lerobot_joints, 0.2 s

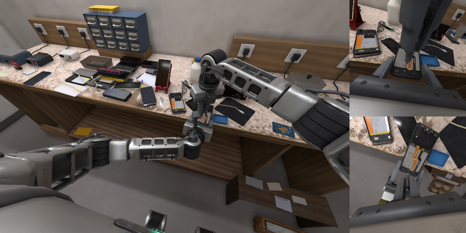R joints 74 3 -77 61 -110 93 26, 514 12 113, 0 0 -100, 51 -86 0, 12. L joints 36 16 -77 90 -29 -64 -96, 526 5 38, 92 -9 -37, -10 -99 0, 74. Torso joints 417. Camera 116 21 507, 64 18 -75, 27 -96 0
{"right_j1.pos": 74.3, "right_j2.pos": 2.8, "right_j3.pos": -76.9, "right_j4.pos": 61.5, "right_j5.pos": -109.7, "right_j6.pos": 92.8, "right_j7.pos": 25.6, "right_grip.pos": 10, "left_j1.pos": 35.7, "left_j2.pos": 16.5, "left_j3.pos": -76.7, "left_j4.pos": 90.3, "left_j5.pos": -29.4, "left_j6.pos": -64.1, "left_j7.pos": -95.6, "left_grip.pos": 67, "t1.pos": 416.6}

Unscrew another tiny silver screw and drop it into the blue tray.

{"right_j1.pos": 75.4, "right_j2.pos": 3.4, "right_j3.pos": -79.5, "right_j4.pos": 61.7, "right_j5.pos": -107.3, "right_j6.pos": 91.2, "right_j7.pos": -3.4, "right_grip.pos": 0, "left_j1.pos": 35.6, "left_j2.pos": 16.6, "left_j3.pos": -76.7, "left_j4.pos": 90.6, "left_j5.pos": -29.7, "left_j6.pos": -64.3, "left_j7.pos": -95.6, "left_grip.pos": 58, "t1.pos": 416.7}
